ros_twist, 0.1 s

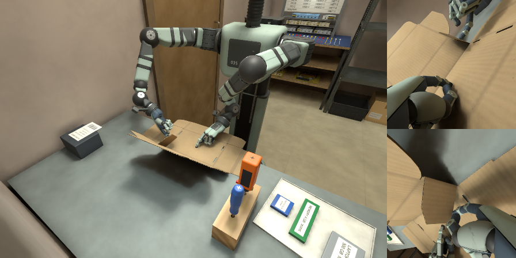R 494 -140 891, -2 99 10, 0 10 -99, 0, tips 28 66 80, 24 93 99, 5 34 54, -8 31 50. L 421 -11 790, 32 -9 -94, -92 21 -34, 0, tips 28 -66 80, 25 -92 102, 5 -33 54, -9 -32 50. Base. Camera 998 313 1391, -66 -45 -61, -55 83 -2

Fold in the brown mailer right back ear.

right_twist: {linear: {x: -0.088, y: -0.173, z: 0.019}, angular: {x: -0.19, y: -0.52, z: 0.13}}
right_gripper: {position: 0.000}
right_thumb: {thumb_x: 0.000, thumb_y: 0.000, thumb_z: 0.000}
right_index: {index_x: -0.006, index_y: -0.013, index_z: 0.016}
right_middle: {middle_x: 0.000, middle_y: 0.000, middle_z: 0.000}
right_ring: {ring_x: 0.000, ring_y: 0.000, ring_z: 0.000}
left_twist: {linear: {x: 0.000, y: 0.000, z: 0.000}, angular: {x: 0.00, y: 0.00, z: 0.00}}
left_gripper: {position: 0.000}
left_thumb: {thumb_x: 0.000, thumb_y: 0.000, thumb_z: 0.000}
left_index: {index_x: 0.000, index_y: 0.000, index_z: 0.000}
left_middle: {middle_x: 0.000, middle_y: 0.000, middle_z: 0.000}
left_ring: {ring_x: 0.000, ring_y: 0.000, ring_z: 0.000}
cmd_vel: {linear: {x: 0.000, y: 0.000}, angular: {z: 0.00}}
